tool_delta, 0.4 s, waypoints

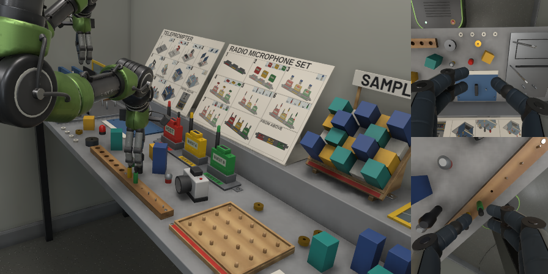R -150 412 877, 0 100 -7, -5 -7 -100, 21, tips 0 -19 146, 12 18 147, -12 18 146. L -404 228 1258, 0 100 -1, -52 1 86, 31, tips 0 25 145, 12 -23 147, -12 -24 146. Base. Camera 501, 3 36 93, 100 -8 0

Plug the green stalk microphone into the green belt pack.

R498499526500500500501t500500500i500500500m500500500 L500500500500500500499t500500500i500500500m500501500
